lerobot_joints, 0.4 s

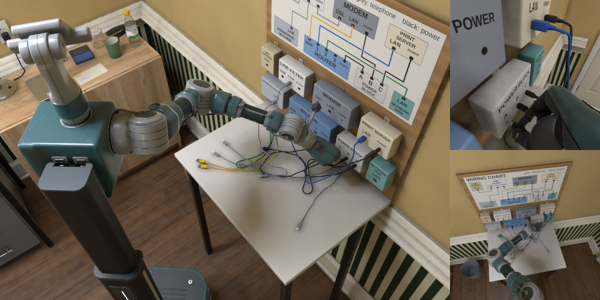R joints 65 10 107 91 -50 -34 27, 308 -704 116, 41 -34 -85, -66 -75 -2, 0, tips 19 35 124, 16 56 125, 7 45 63, -10 43 56, -22 42 51. Torso joints 864. Base. Camera -627 -485 1248, 64 11 -76, 8 -99 -8
{"j1.pos": 65.0, "j2.pos": 9.6, "j3.pos": 106.5, "j4.pos": 91.0, "j5.pos": -50.2, "j6.pos": -33.9, "j7.pos": 27.5, "grip.pos": 0, "thumb_x.pos": 19.3, "thumb_y.pos": 35.5, "thumb_z.pos": 123.9, "index_x.pos": 16.0, "index_y.pos": 55.6, "index_z.pos": 125.3, "middle_x.pos": 6.7, "middle_y.pos": 45.0, "middle_z.pos": 62.5, "ring_x.pos": -10.4, "ring_y.pos": 43.0, "ring_z.pos": 55.8, "little_x.pos": -21.8, "little_y.pos": 41.6, "little_z.pos": 50.9, "t1.pos": 864.3, "forward.pos": 0.0, "left.pos": 0.0, "turn_left.pos": 0.0}

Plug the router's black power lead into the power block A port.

{"j1.pos": 64.9, "j2.pos": 9.4, "j3.pos": 106.5, "j4.pos": 91.5, "j5.pos": -49.8, "j6.pos": -34.1, "j7.pos": 27.2, "grip.pos": 0, "thumb_x.pos": 19.3, "thumb_y.pos": 43.5, "thumb_z.pos": 120.9, "index_x.pos": 17.1, "index_y.pos": 47.6, "index_z.pos": 122.2, "middle_x.pos": 6.7, "middle_y.pos": 45.0, "middle_z.pos": 62.9, "ring_x.pos": -10.6, "ring_y.pos": 42.6, "ring_z.pos": 55.7, "little_x.pos": -21.1, "little_y.pos": 40.9, "little_z.pos": 51.6, "t1.pos": 864.3, "forward.pos": -0.1, "left.pos": 0.0, "turn_left.pos": 0.0}
